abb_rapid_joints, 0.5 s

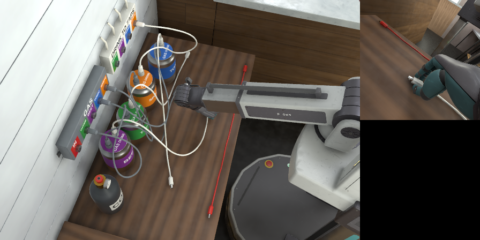R joints -11 67 116 -20 -98 170, 523 1 778, 14 -19 -97, -88 -47 -4, 17, tips 15 30 122, 24 61 123, 6 64 123, -9 31 79, -18 32 70. Torso joints 709. Base. Camera 194 771 2155, 26 -42 -87, -85 -53 0
MoveAbsJ [-10.7,66.7,116.1,-20.2,-98.0,170.4], vmax, fine, tool0;
g_MoveTo 17.2;
Set_thumb [15.2,30.1,121.8];
Set_index [23.8,61.1,122.6];
Set_middle [6.5,63.5,122.7];
Set_ring [-8.8,31.4,78.5];
Set_little [-18.5,32.4,70.4];
Set_torso [708.6];
Set_base [0.0,0.0,0.0];

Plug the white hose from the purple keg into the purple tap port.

MoveAbsJ [-10.7,66.6,115.3,-20.1,-97.9,170.5], vmax, fine, tool0;
g_MoveTo 8.9;
Set_thumb [15.2,36.6,120.3];
Set_index [22.9,56.1,121.4];
Set_middle [6.7,58.4,122.0];
Set_ring [-8.9,31.5,77.6];
Set_little [-18.2,32.6,71.0];
